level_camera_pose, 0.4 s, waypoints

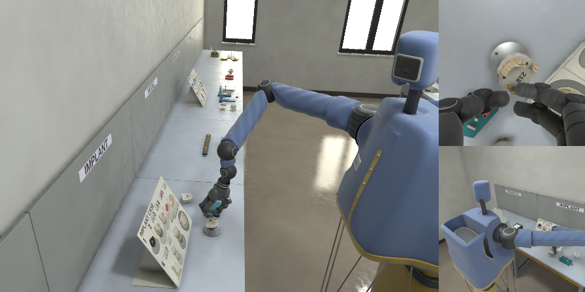R 0 1059 1366, -27 96 3, -82 -21 -54, 6, tips 0 -15 159, 15 13 160, -15 14 160. Base. Camera 1139, 2 45 89, 100 -4 0
R500765591473596503418479446006t500500500i500500500m500500500 B500500500

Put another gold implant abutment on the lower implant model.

R500761591473596503418479446006
